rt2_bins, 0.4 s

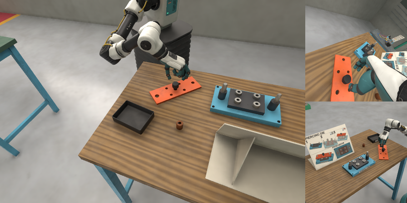R 481 -331 92, 4 1 -100, 71 71 4, 47, tips 15 16 125, 24 78 125, 6 78 126, -10 40 66, -21 39 60. Base. Camera 938 -792 637, -56 38 -74, 63 78 -7

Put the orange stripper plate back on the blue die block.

0 126 127 116 128 128 128 131 128 128 128 128 128 128 128 128 128 128 128 128 128 128 128 128 128 128
